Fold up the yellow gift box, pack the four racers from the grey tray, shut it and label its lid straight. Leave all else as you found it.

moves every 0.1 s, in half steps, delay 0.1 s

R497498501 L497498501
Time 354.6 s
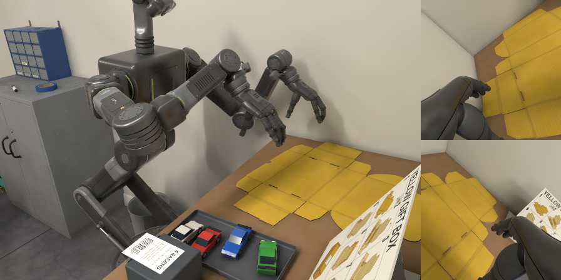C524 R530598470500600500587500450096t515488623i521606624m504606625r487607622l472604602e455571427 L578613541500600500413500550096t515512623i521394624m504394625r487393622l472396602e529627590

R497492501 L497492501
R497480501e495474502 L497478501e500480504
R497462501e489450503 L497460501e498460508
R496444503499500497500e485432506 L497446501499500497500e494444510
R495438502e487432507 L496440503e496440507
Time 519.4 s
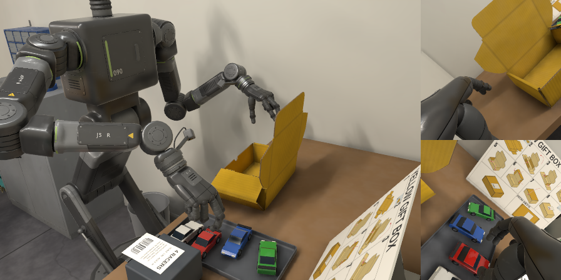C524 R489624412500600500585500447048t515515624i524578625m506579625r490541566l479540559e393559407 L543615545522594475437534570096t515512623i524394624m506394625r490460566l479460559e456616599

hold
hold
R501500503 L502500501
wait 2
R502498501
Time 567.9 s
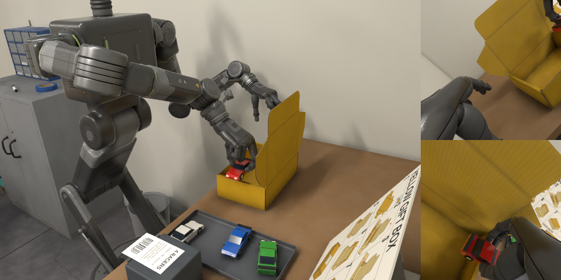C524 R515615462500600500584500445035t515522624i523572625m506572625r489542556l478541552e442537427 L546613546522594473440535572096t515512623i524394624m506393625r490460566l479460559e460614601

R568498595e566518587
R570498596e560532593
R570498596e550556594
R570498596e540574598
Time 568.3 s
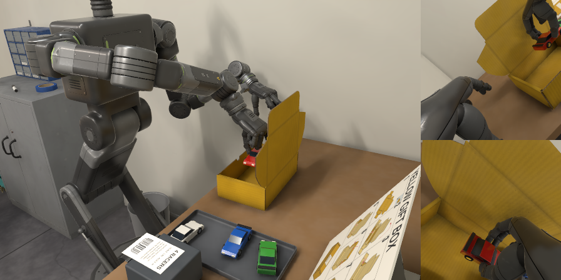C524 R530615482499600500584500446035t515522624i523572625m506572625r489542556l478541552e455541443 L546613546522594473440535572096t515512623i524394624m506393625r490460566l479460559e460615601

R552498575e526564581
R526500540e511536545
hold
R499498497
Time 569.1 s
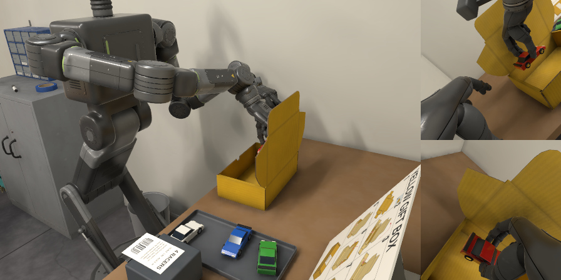C524 R541616497500600500584500446035t515522624i523572625m506572625r489542556l478541552e461552458 L546613546522594473440535572096t515512623i524394624m506393625r490460566l479460559e460615601

R496602500e476608528
R498596499501500498500e475594532
R497578498e479572530
R497558498e485546524
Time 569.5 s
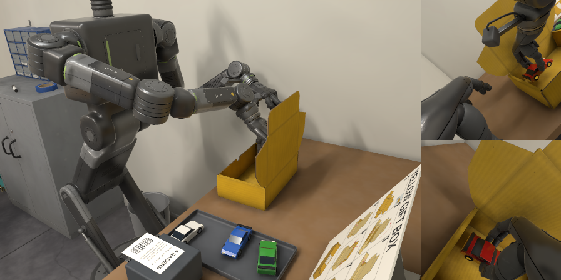C524 R541629497499600500584501446035t515522624i523572625m506572625r489542556l478541552e458568462 L546613546522594473440535572096t515512623i524394624m506393625r490460566l479460559e460615601

R498530499
Rt500517496r500501499l500501499
R498500499
hold
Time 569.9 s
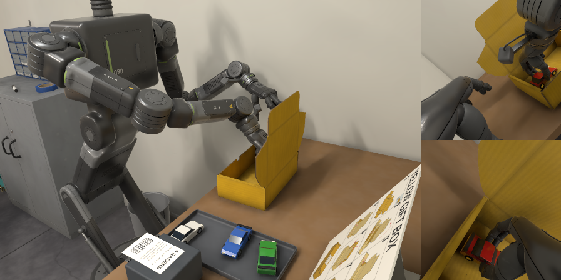C524 R541639497500600500584500446035t514522624i523572625m506572625r490543556l478542551e456574465 L546613546522594473440535572096t515512623i524394624m506393625r490460566l479460559e460615601

hold
Rt500508499i500496500m500496499
Rt501500500i500499500m500499500
R498498499t500499500i500501500m500501500
Rt500499500i500502500m500502500
Rt500498500i500502500m500502500
Rt500498500i500503500m500503500
Rt500495500i500505500m500504500r500498504l500500502
Ri500503500l501498505
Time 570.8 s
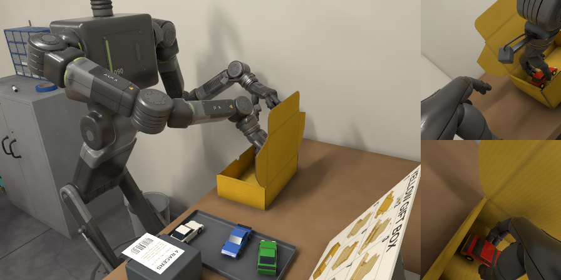C524 R541639497500600500584500446042t514519624i523576625m506576625r490543556l478542551e456574465 L546613546522594473440535572096t515512623i524394624m506393625r490460566l479460559e460615601

Rr500498507l501496505
Rt501499500r500500504l501499504
Rr500500504l500500502
Rl501500502
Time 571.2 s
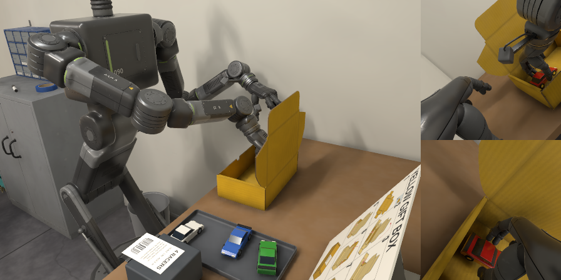C524 R541639497500600500584500446048t515515624i523578625m506578625r490541562l478540556e456574465 L546613546522594473440535572096t515512623i524394624m506393625r490460566l479460559e460615601

R498472499r500500502l500500502
R498428499r500500502
R495392493l500500501
R486384481r500499501e507454454
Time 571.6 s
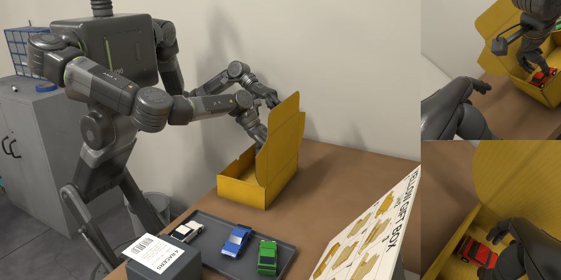C524 R541632497500600500584500446048t515515624i523578625m506578625r490541565l478540559e456572464 L546613546522594473440535572096t515512623i524394624m506393625r490460566l479460559e460615601

R467410456e490460431
R446450429l501500501
R431484407499502502500
R424498398
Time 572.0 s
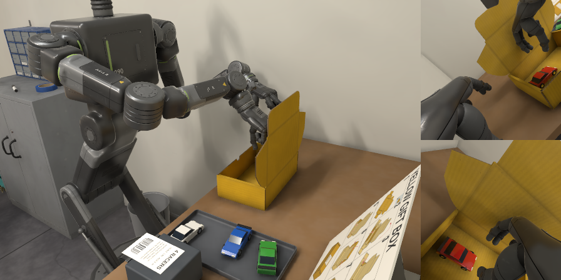C524 R534617488500600500584500446048t515515624i523578625m506578625r490540566l479539559e454565451 L546613546522594473440535572096t515512623i524394624m506393625r490460566l479460559e460615601

R424498398500502500500e427502405
R422498397e422496406
R422498397502502501500e416492412
R423498400e413492422
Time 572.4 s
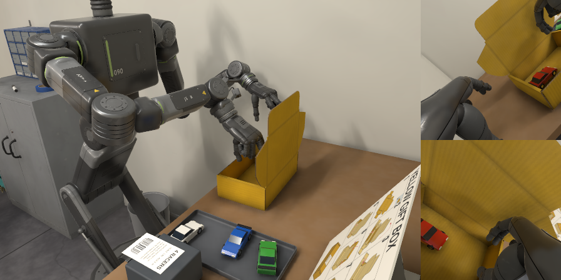C524 R522617471501600500583499445048t515515624i523578625m506578625r490540566l479539560e440566432 L546613546522594473440535572096t515512623i524394624m506393625r490460566l479460559e460615601

R422496397e407490428
R424498398500502500500e403488435
R423502400e400486442
R419506402500504500500e396484449
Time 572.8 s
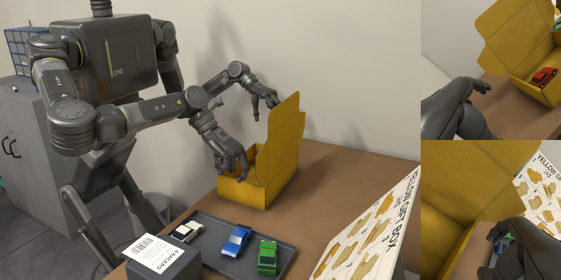C524 R505617450500600500583500444048t515515624i523578625m506578625r490540566l479539560e423565418 L546613546522594473440535572096t515512623i524394624m506393625r490460566l479460559e460615601

R413516406
R411526414499504502500
R409534420499504502500
R408538423500506500500
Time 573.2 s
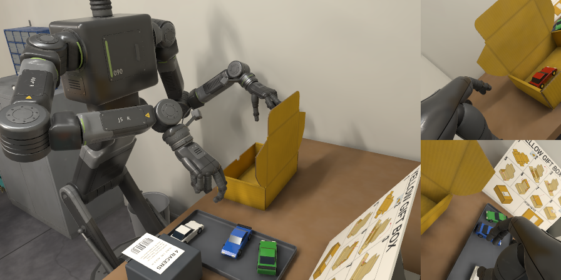C524 R489620432500600500582500442048t515515624i523578625m506578625r490540566l479539560e402562409 L546613546522594473440535572096t515512623i524394624m506393625r490460566l479460559e460615601

R426530440
R456518464
hold
hold
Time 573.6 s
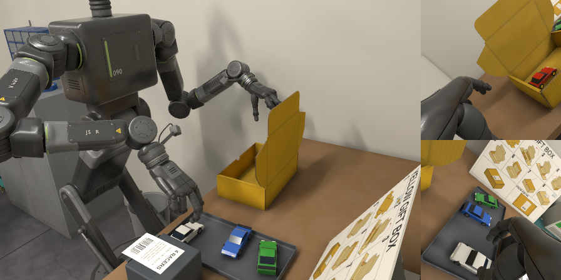C524 R477625423501600500580500440048t515515624i523578625m506578625r490540566l479539560e385561407 L545613546522594473441535572096t515512623i524394624m506393625r490460566l479460559e460615601

hold
hold
hold
R499524502e506504501
R499548502
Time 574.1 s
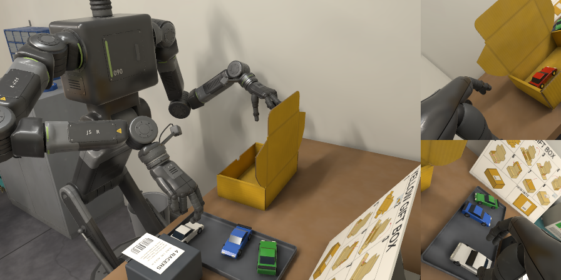C524 R477626423500600500580500440048t515515624i523578625m506578625r490540566l479539560e385561407 L546613546522594473440535572096t515512623i524394624m506393625r490460566l479460559e460615601

R498560503
R499554502500502500500
R499546502
R500542500
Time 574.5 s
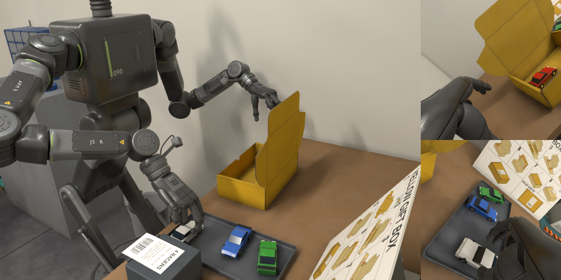C524 R477635423500600500580500440048t515515624i523578625m506578625r490540566l479539560e387565408 L546613546522594473440535572096t515512623i524394624m506393625r490460566l479460559e460615601

R500526500
R500512500
hold
hold
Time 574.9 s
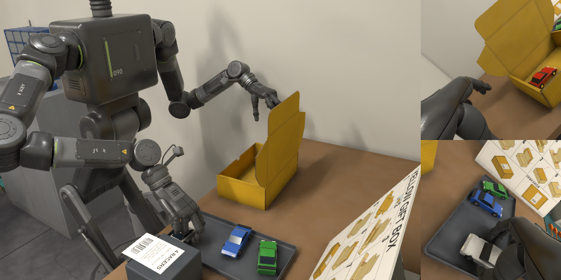C524 R477641423500600500580500440048t515515624i523578625m506578625r490540566l479539560e387568409 L546613546522594473440535572096t515512623i524394624m506393625r490460566l479460559e460615601

hold
Rt500505500i500495500m500495500
hold
Rt500505500i500495500m500495500
Rt500504500i500495500m500495500
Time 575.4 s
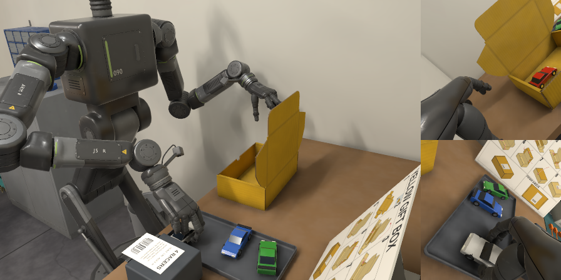C524 R477641423500600500580500440040t515519624i523574625m506574625r490540566l479539560e387568409 L546613546522594473440535572096t515512623i524394624m506393625r490460566l479460559e460615601

Rt500504500i500495500m500495500
Rt500501500i500499500m500499500
Rt500508499i500498499m500498499r500500499l500500499
Rt501515497i500495499m500495498r500500497l500500497
Rt501519496i499492498m500492497
Rt501517496r500500497
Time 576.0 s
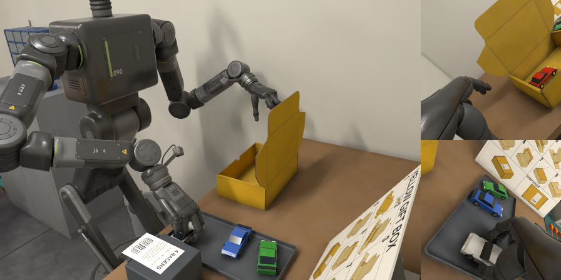C524 R477641423500600500580500440037t515520625i524572625m506572625r490540565l479540559e387568409 L546613546522594473440535572096t515512623i524394624m506393625r490460566l479460559e460615601

Rt501518496i499490498m500490497r500500497l501501498
R500496500l501501498
R502472501r500500497l501501498
R503434502r500501497l500500498
R517408511500498500500e510460487
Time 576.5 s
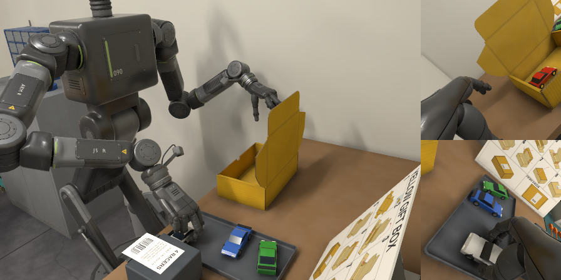C524 R477640423500600500580500440035t515521624i524571625m506571625r490540561l479541555e387567409 L546613546522594473440535572096t515512623i524394624m506393625r490460566l479460559e460615601

R536408527r500501497l500500498
R557424545499496502500
R575446558499496502500
R582462566t502518496r500501499l500501499
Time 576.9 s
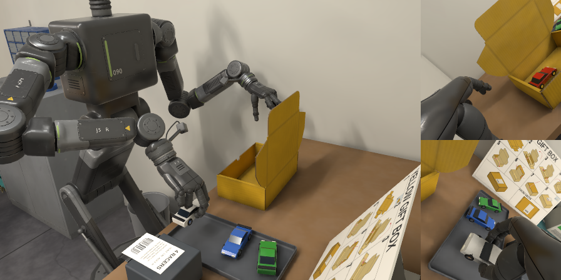C524 R483624427500600500581500441035t515521624i524571625m507571625r490541557l478541552e392562408 L545613546522594473440535572096t515512623i524394624m506393625r490460566l479460559e460615601

R582470571500496500500e601502524
R579476576
R576484581500496500500r499501499l500500499
R572492584i499490498m499494499
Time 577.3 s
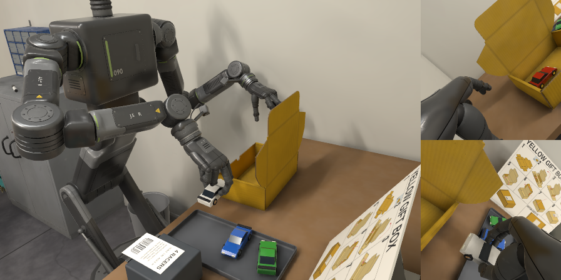C524 R496618438500600500582500443035t515521624i524571625m507571625r490542556l478542552e411563412 L546613546522594473440535572096t515512623i524394624m506393625r490460566l479460559e460615601

R571498585501496498500
R570500587m500493498r500501500e587508558
R570500589
R569498586500498500500
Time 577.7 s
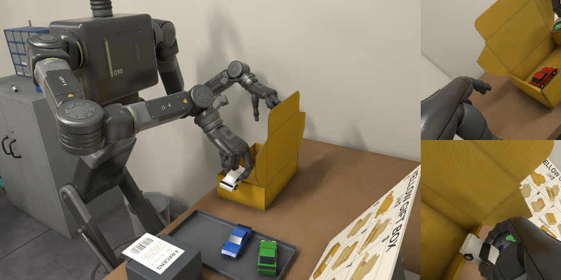C524 R512617456500600500583500445032t516523624i524570625m506570626r490543556l478541551e428566422 L546613546522594473440535572096t515512623i524394624m506393625r490460566l479460559e460615601

R569500586
R555500570
R529498539499498497500
hold
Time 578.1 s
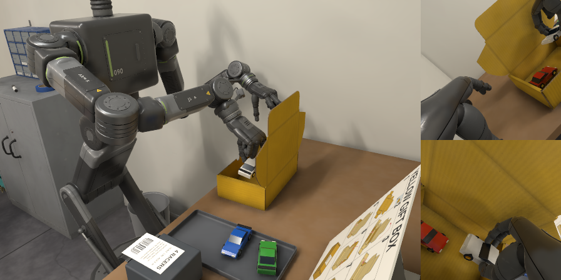C524 R525618472499600500584501445032t516523624i524570625m507570625r490543556l478541551e443567435 L546613546522594473440535572096t515512623i524394624m506393625r490460566l479460559e460615601

hold
hold
R498498499
hold
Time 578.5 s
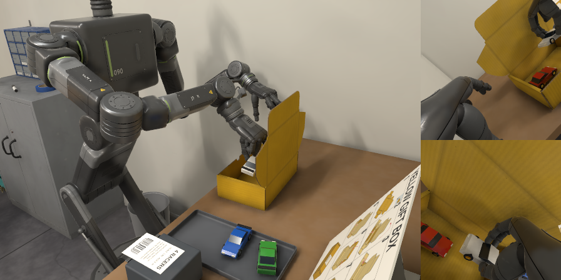C524 R526617474500600500584500446032t516523624i524570625m507570625r490543556l478541551e444567436 L546613546522594473440535572096t515512623i524394624m506393625r490460566l479460559e460615601

R499520502e503502504
R498556499
R497588498
R497600498
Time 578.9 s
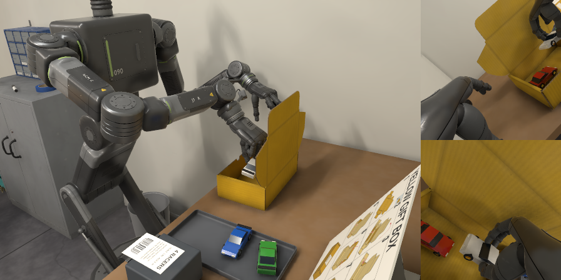C524 R526621474500600500584500446032t516523624i524570625m507570625r490543556l478541551e444568437 L546613546522594473440535572096t515512623i524394624m506393625r490460566l479460559e460615601

R498588499500500500500
R497568501
R497542501e500514512
hold
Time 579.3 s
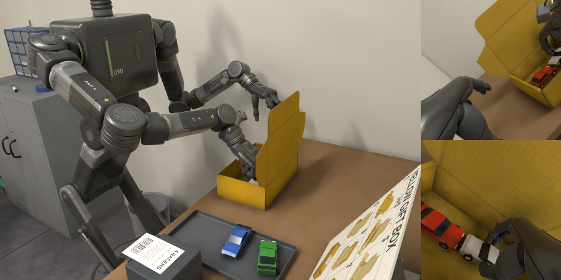C524 R527638474500600500584500446032t516522624i524569625m506569624r490543556l478541551e442576441 L546613546522594473440535572096t515512623i524394624m506393625r490460566l479460559e460615601

R495522497
hold
hold
Rt501515497i499496499m500496500
